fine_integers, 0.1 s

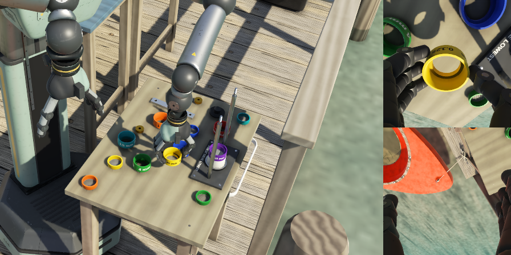R 497 -246 432, 0 0 -100, 0 100 0, 126, tips 0 -75 145, 23 74 147, 0 74 147, -23 74 147. L 512 112 80, 1 1 -100, 58 81 1, 53, tips 0 35 145, 23 -30 146, 0 -36 147, -23 -31 147. Base. Camera 1297 -751 1334, -46 55 -70, 69 72 11
49683,-24581,43216,-6,-31398,-26,12610,0,-7531,14509,2303,7364,14674,0,7364,14673,-2303,7364,14673,51233,11172,7995,9600,29825,166,5326,0,3493,14475,2303,-2967,14642,0,-3603,14702,-2303,-3070,14655,0,0,0

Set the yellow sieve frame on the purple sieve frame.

49641,-24509,43252,-4,-31413,0,12610,0,-7528,14510,2303,7360,14675,0,7360,14675,-2303,7360,14675,49270,14979,10628,9607,29867,125,3862,0,3358,14460,2303,-3142,14594,0,-3112,14571,-2303,-3162,14613,-12,-8,-4
